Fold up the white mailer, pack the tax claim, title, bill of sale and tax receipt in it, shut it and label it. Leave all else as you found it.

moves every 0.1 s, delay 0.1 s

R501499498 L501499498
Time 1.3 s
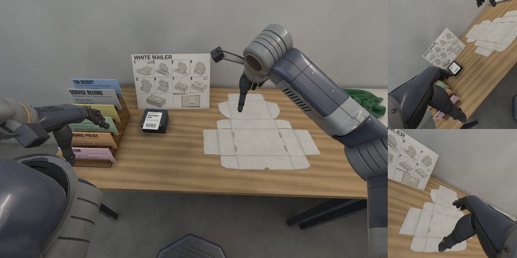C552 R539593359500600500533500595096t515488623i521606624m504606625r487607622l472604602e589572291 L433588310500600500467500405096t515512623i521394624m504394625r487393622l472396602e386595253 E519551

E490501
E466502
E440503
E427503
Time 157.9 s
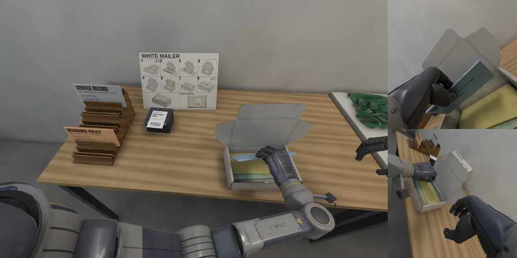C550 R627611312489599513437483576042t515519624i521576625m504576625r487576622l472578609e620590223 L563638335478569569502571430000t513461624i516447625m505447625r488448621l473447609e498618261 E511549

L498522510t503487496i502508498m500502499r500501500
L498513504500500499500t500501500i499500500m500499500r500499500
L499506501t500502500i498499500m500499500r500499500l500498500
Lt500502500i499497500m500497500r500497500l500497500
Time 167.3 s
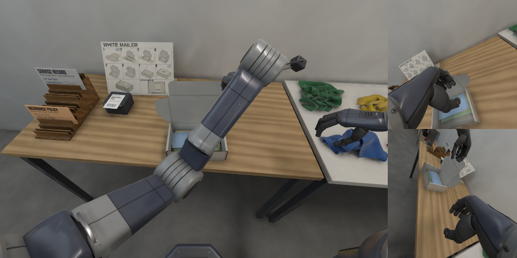C550 R608611336486599510423483562042t515519624i521576625m504576625r487576622l472578609e620590247 L535589362513599510513508401033t515478624i521430625m504429625r487428622l472426610e486595297 E500549

L467474517500506500500e457476533
L464480515499505502500e456476527
L462486512498504504500e455476522
L462491508497504505500e456477517
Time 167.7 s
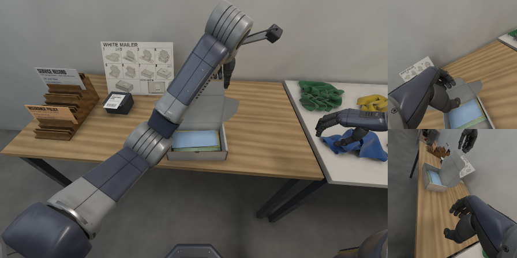C550 R608611335486599511423483562042t515519624i521576625m504576625r487576622l472578609e620590247 L519577372512599509504509400033t515478624i521430625m504429625r487428622l472426610e462582313 E500549

L463495505496503505500e459479512
L465498503496501505500e463481508
L468500502496500504500e469484505
L472501501496500504500e474488502
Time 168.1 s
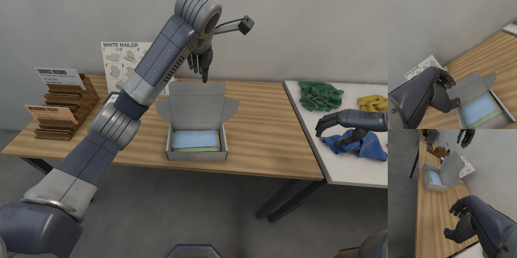C550 R608611335486599510423483562042t515519624i521576625m504576625r487576622l472578609e620590246 L505575374505600504501504400033t515478624i521430625m504429625r487428622l472426610e449576317 E500549

L478501500496500503500e481489501
L485501499497500502500e487493500
L492500499e495497500
Le499499500
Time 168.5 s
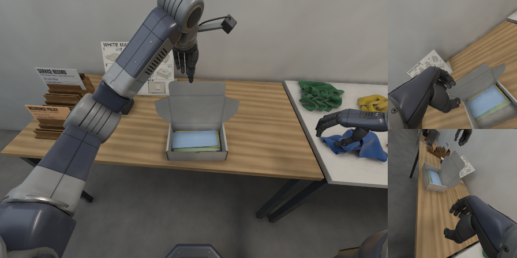C550 R608611335486599510423483562042t515519624i521576625m504576625r487576622l472578609e620590247 L495576374500600498501498400033t515478624i521430625m504429625r487428622l472426610e440571317 E500549

hold
hold
hold
R477504505500497499500t500502500i500499500m500499500r500499500l500499500 L498509519
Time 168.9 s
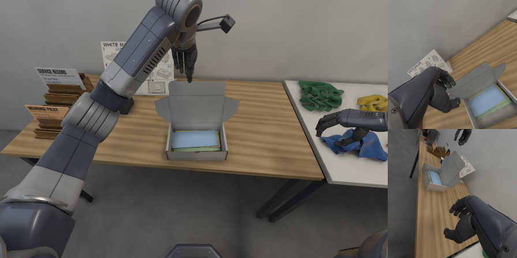C550 R608611335486599510423483562042t515519624i521576625m504576625r487576622l472578609e620590247 L494576374500600498501498400033t515478624i521430625m504429625r487428622l472426610e439570317 E500549

R454509511499493498500t501507500i500497500m500498500r500497500l500497500 L498518538
R441513516499490498500t500502500i500499500m500499500e495506521 L498525536
R437514518499490498500t500508499i500496499m500497499r500496500l500496500e495504525 L499525523
R435514517499490498500t500501500i500497500m500497500e492505530 L499515509l500501500
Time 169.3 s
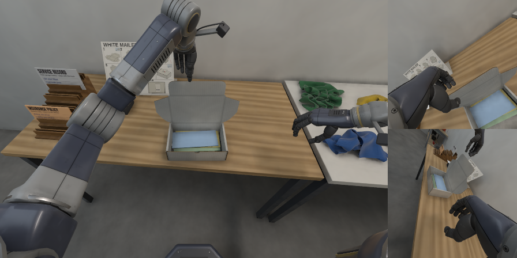C550 R585616342488599507415486551035t515523624i521573625m504574625r487573622l472575609e618592254 L494586388500600497501497400033t515478624i521430625m504429625r487428622l472426610e442572317 E500549

R435513516499490498500t500503500m500499500r500496500l500496500e490504534 L499504501
R435514515500490497500t501511497i499494499m500497499e487502539
R435515516500490497500t500502500i500496500m500496500r500496500l500496500e484501541
R435515517499490498500t499499501i500497500e480499544 L499499499
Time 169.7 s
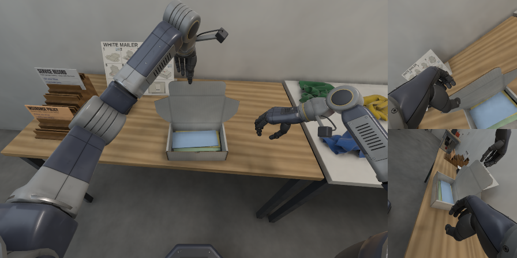C550 R561622348491600504409490539023t516531622i521568624m504571624r487569622l472571609e614593266 L494587389500600498501498400033t515478624i521430625m504429625r487428622l472427610e442573317 E500549

R439517516499490498500t499496502i500498501m500497501e477500542
R455529512500493499500t500500501i500499500m499500500r500499500e478508528
R473540506500496500500t501509498i500496499m500498499e482516512
R489534501501498500500t500502500i500499500m500499500
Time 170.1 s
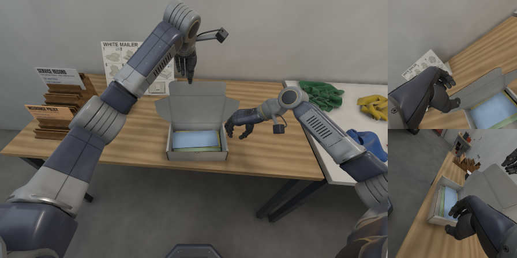C550 R538633354493600501404493528023t515529624i521566625m504568625r487566622l472569609e606594282 L495587389500600498501498400033t515478624i521430625m504429625r487428622l472427610e443573317 E500549

R497522499t500505499i500497500m500498500
R500510499t499495501i500502501
hold
hold
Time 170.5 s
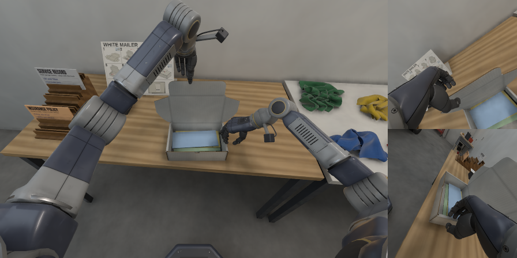C550 R537642355493600502404493527021t515530624i521565625m504566625r487566622l472569609e602599283 L494587389500600498501498400033t515478624i521430625m504429625r487428622l472427610e443573317 E500549

hold
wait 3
R499498499
hold
hold
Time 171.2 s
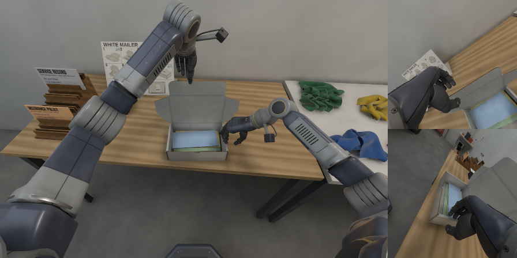C550 R537641355493600502404493527022t515528624i521566626m504566625r487566622l472569609e602599282 L495587389500600498501498400033t515478624i521430625m504429625r487428622l472427610e443573317 E500549

hold
R499503499 L499508498t500495500i500505500m500505500r500506500l500504500
R499506499 L499516498
R499507499 L499519498t500495500i500505500m500505500r500506500l500505500
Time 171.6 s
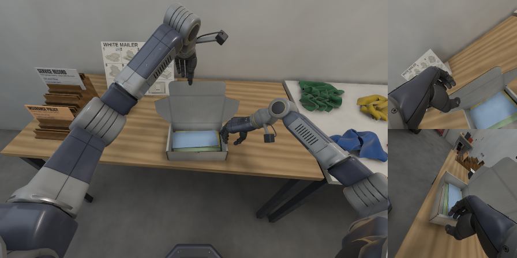C550 R536642355493600502404493527022t515528624i521566626m504566625r487566622l472569609e602600282 L495589389500600498501498400028t515475624i521432625m504432625r487431622l472429610e442574317 E500549

R499507499 L499517498501500500500t500496500i500505500m500505500r500506500l500506500
R500507498 L499510498t500496500i500505500m500505500r500506500l500506500
R500506498 Lt500496500i500505500m500505500r500506500l501506499
R500504499m500500501 Lt500496500i500505500m500505500r500506500l501507499
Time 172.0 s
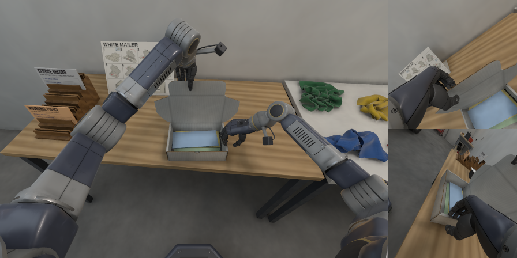C550 R536645355493600502404492527022t515528624i521566626m504566624r487566622l472569609e601601282 L494595388500600499501499400016t515470624i521439625m504438625r487439622l472436610e441579316 E500549

R500504499 Lt500496500i500505500m500505500r500506500l500506500
Lt500495500i500505500m500505500r500507499l500504500
Lt500495500i500505500m500505500l500505500
Rm500502502 Lt500495500i500506500m500505500
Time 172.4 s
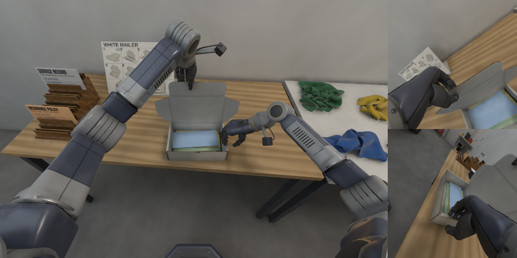C550 R536645355492600503404492527022t515528624i521566626m504565624r487566622l472569609e601602282 L495595389500600499501499400005t515465624i521445626m504444626r487447622l472443609e441579316 E500549

L500500499502500500500t500495500m500504500r501501500l500503500
Rm500502503 L499501496510500500500t500494498i500503498m500501499l500504500
L499503492520500500500t501488495i499505497m500502498r501502499e478524491
Rm500503503 L499505490524500500500t502483493i499507496m500503497r500503499e475528488
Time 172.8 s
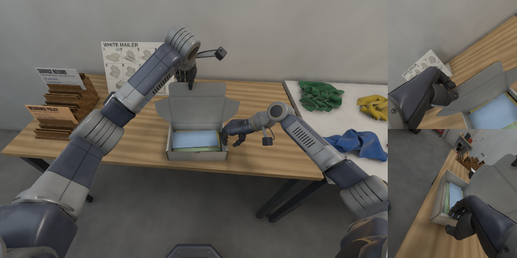C550 R536645355492600503404492527022t515528624i521566626m504564625r487566622l472569609e601602282 L494596388500599515501515401000t515462624i521448625m504448625r488448622l472447610e436584314 E500549

L499506489525500500500l501502499
L499507489525499500500t502484494l502503499
L499509489525499500500
L499512488525499499500r501504498
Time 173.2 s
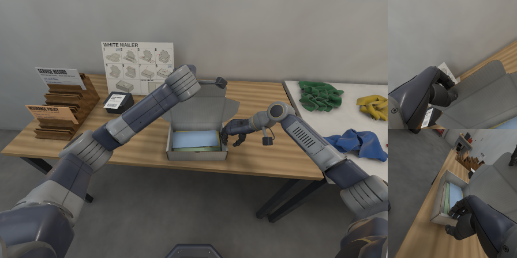C550 R536645356492600503404492527022t515528624i521566626m504565625r487566622l472569609e601602283 L495596385499589546500546411000t515462624i521448625m504448624r487447622l472445610e429594310 E500549

Rm501503502 L499514487524499499500t502485494m500503499l502506498e486531476
L499517488524499499500e488529476
Rm500503502 L499519489524499499500e491529474
L499523490524499499500t502487495e494527473
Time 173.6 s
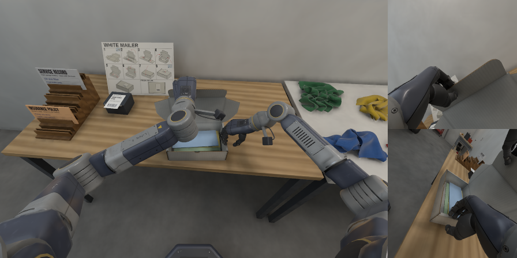C550 R536645356492600503404492527022t515528624i521566626m504565625r487566622l472569609e601602283 L494598381499565576499576435000t515460623i521447625m504447625r487447622l472444611e423606301 E500549

Rm500504502 L499525492524499499500e497523476
L500525495520500499500e500516484
L500523497515500499500t501490497i500506498m500503499r500503499l501502499
L500522499512500499500t500497499i500502499m500501499r500501500l500499500
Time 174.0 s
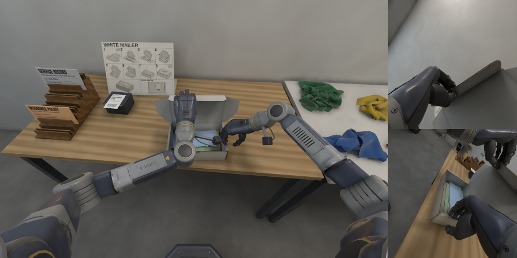C550 R536645356492600503404492527022t515528624i521566626m504565625r487566622l472569609e601602283 L495606378499535594500594465000t515461623i521447625m504447625r487448622l473449609e422616291 E500549

L500521500510500499500t500501500i500499500m500499500r500499500l500497501
L500514500506500500500t500501500i500498500m500498500r500497500l499495501
L500505500500500500500t500502500i500497500m500497500r500496500l500495500
L500496499493500500500t500504499i500497499m500497499r500496500l500495500
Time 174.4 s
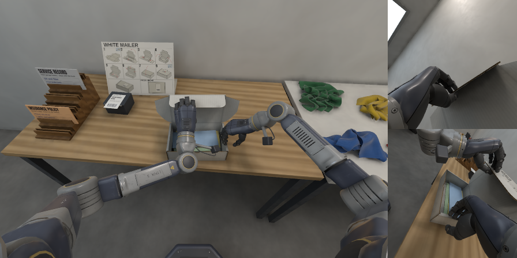C550 R536645356492600503404492527022t515528624i521566626m504565625r487566622l472569609e601602283 L495611377499526597500597474005t515463624i521443626m503443625r487444622l472445610e423617290 E500549

Rm499505503 L499489497488500500500t500512500i500490499m500489499r500488500l500488500
L499485495485500500500i499487499m501487499r500488500
L500483494485500500500t500507501i499487500m501488500r501490499l501493500
Rm500506503 L500479490487500500500t500503501i499492500m501495501l500494500e500495506
